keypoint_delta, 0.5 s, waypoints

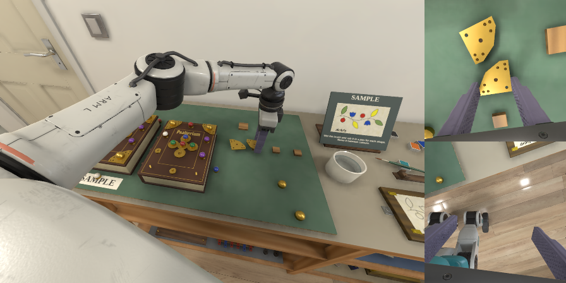R 385 184 -7, 0 100 0, 80 0 -60, 128. L 173 446 418, 0 100 0, 21 0 98, 53. Base. Head 27 46. Camera 478, 0 72 69, 100 0 0

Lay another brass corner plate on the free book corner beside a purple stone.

R500500500 L428419446526500478475501524 B500500500
